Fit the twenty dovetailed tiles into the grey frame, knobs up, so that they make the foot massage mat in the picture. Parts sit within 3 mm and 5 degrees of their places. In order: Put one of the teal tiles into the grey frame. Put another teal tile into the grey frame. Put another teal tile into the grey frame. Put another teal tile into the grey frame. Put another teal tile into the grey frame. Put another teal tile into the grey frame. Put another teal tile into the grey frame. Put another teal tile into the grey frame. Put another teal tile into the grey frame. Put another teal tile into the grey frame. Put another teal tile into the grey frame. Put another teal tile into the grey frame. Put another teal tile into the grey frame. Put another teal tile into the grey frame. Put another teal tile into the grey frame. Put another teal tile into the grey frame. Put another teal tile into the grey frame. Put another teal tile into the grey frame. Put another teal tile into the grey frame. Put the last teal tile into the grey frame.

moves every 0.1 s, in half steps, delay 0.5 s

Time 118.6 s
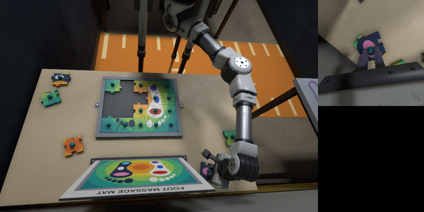C563 R572674260500600500540500592017e588616350

R482430536500498500500
R466430566500496500500
R446452592500492500500
R427476604501492502500
R411496603503490501500
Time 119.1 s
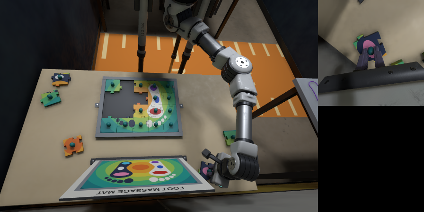C563 R572671261500600500540500592017e588614350

R402498594503490501500
R391500586503490501500
R386500576501490502500
R378500568501490502500e479500477
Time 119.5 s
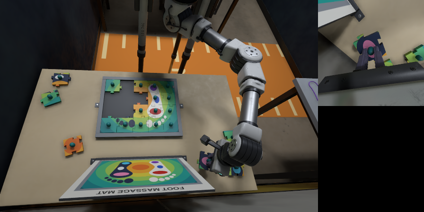C563 R562660278500600499536501593017e599608361

R374500561500492500500
R372502558502492499500
R373500555502490499500
R375500554501490502500
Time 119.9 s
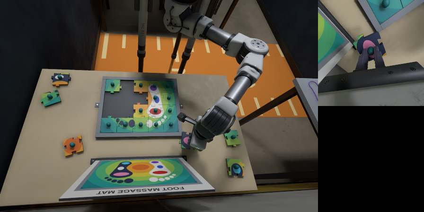C563 R544660293500600500530500595017e601606364

R375500554501490502500
R376502556501492502500
R379506557500492500500
R399520553500492500500
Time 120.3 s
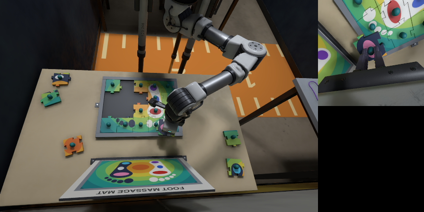C563 R519660306501600500524500597017e593605355

R421534544500494500500
R452540529501496502500
R476536514e483522488
R494522505e496518496
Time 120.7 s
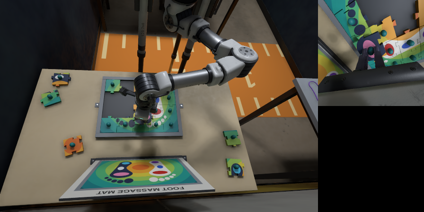C563 R494660317500600500518500598017e578603345

R498508501e499510498
hold
hold
R498504501
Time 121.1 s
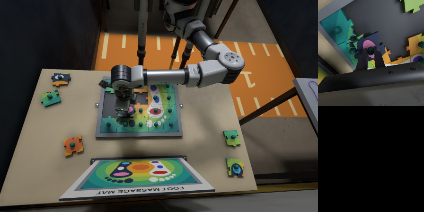C563 R480667325500600500514500599017e569605340

R497510504
R501510502
R504508498
R504506500
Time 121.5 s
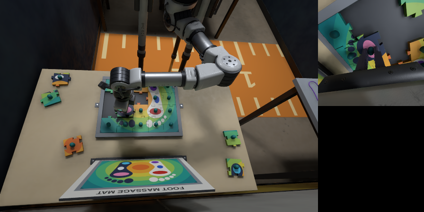C563 R479669325500600500514500599017e569606340

R502504504
R499506503
R497506499
R499504498
